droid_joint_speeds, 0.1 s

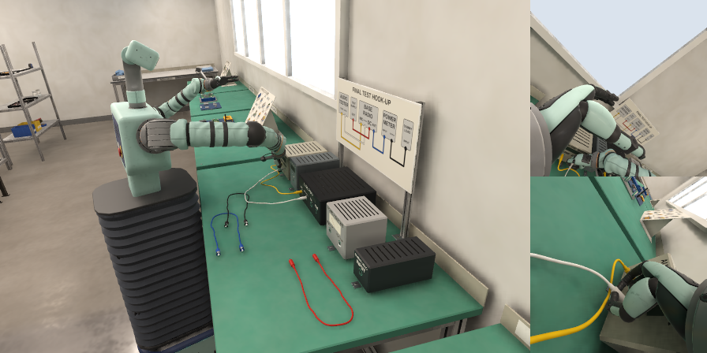R joints 83 36 -96 69 111 -30 -22, 587 -52 888, 17 -7 -98, 36 93 0, 0, tips 18 30 90, 15 48 91, 5 38 53. L joints 32 66 -1 117 121 -32 80, 466 196 1312, -2 -98 18, -100 2 3, 81, tips 13 10 103, 18 -89 104, 3 -89 105. Torso joints 295. Base. Camera -135 -1375 1553, 40 82 -42, 88 -46 -7

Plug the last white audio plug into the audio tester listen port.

[-0.06, -0.06, 0.08, -0.14, 0.07, -0.07, -0.12, 1.00, 0.000, 0.000, 0.000, 0.000, 0.000, 0.000, 0.000, 0.000, 0.000, 0.01, 0.00, -0.01, -0.01, -0.01, 0.00, 0.00, 0.00, 0.000, 0.000, 0.000, 0.000, 0.000, 0.000, 0.000, 0.000, 0.000, 0.000, 0.000, 0.000, 0.00]
